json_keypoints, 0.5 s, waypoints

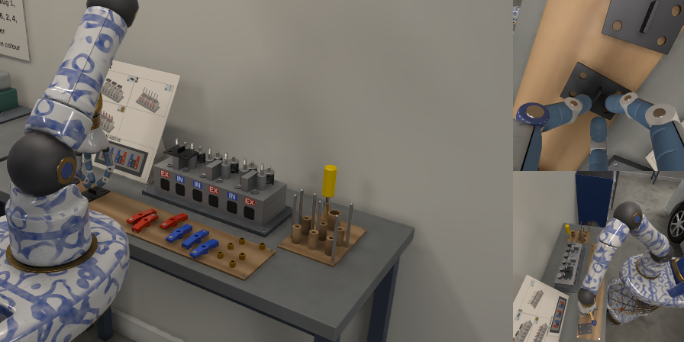R 414 264 38, 0 0 -100, 100 -2 0, 18, tips 0 -17 147, 14 9 146, -15 9 146. Base. Camera -567 -798 737, 78 46 -43, 52 -85 4
{"arm": {"points": [414.7, 263.9, 158.1, 395.6, 264.1, 38.2, 433.4, 263.2, 38.1], "thumb": [0.0, -16.9, 146.6], "index": [14.5, 8.6, 146.5], "middle": [-14.6, 8.6, 146.4]}, "base": [0.0, 0.0, 0.000]}

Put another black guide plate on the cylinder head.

{"arm": {"points": [414.3, 264.8, 138.9, 395.0, 265.0, 18.9, 433.1, 264.0, 18.9], "thumb": [0.0, -16.9, 146.9], "index": [14.7, 8.5, 146.5], "middle": [-14.8, 8.9, 146.5]}, "base": [0.2, 0.0, 0.000]}
